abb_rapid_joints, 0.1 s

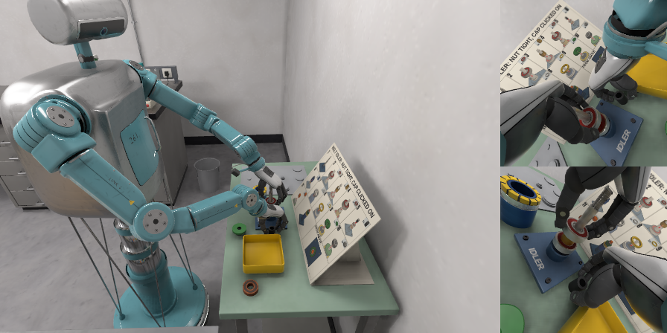R joints 40 15 -53 68 25 -49 21, 547 -84 849, 0 0 -100, 92 39 0, 32, tips 15 23 124, 22 70 126, 4 70 125. L joints 55 10 -72 71 28 -56 41, 549 -2 916, 0 0 -100, -92 38 0, 42, tips 15 -16 125, 21 -74 126, 4 -73 125. Torso joints 424. Base. Camera 482 -778 1552, -1 85 -53, 100 -1 -3
T_ROB_R: MoveAbsJ [39.6,14.7,-52.6,67.9,24.6,-48.6,20.7], vmax, fine, tool0;
T_ROB_R: g_MoveTo 31.9;
T_ROB_R: Set_thumb [14.9,23.5,124.2];
T_ROB_R: Set_index [21.6,70.4,125.5];
T_ROB_R: Set_middle [3.8,70.4,125.4];
T_ROB_L: MoveAbsJ [55.1,10.3,-71.7,70.7,28.2,-56.2,40.8], vmax, fine, tool0;
T_ROB_L: g_MoveTo 42.3;
T_ROB_L: Set_thumb [15.0,-16.1,124.5];
T_ROB_L: Set_index [21.2,-74.1,125.8];
T_ROB_L: Set_middle [3.7,-72.7,125.4];
Set_torso [424.0];
Set_base [0.0,0.0,0.0];

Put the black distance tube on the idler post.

T_ROB_R: g_MoveTo 12.9;
T_ROB_R: Set_thumb [14.9,33.5,124.2];
T_ROB_R: Set_index [20.6,58.4,125.5];
T_ROB_R: Set_middle [3.8,58.4,125.4];
T_ROB_L: MoveAbsJ [55.1,10.3,-71.7,70.7,28.3,-56.3,40.8], vmax, fine, tool0;
T_ROB_L: g_MoveTo 44.5;
T_ROB_L: Set_thumb [15.0,-15.1,124.5];
T_ROB_L: Set_index [21.2,-76.1,125.8];
T_ROB_L: Set_middle [3.7,-74.2,125.1];
Set_base [-0.1,0.2,0.0];
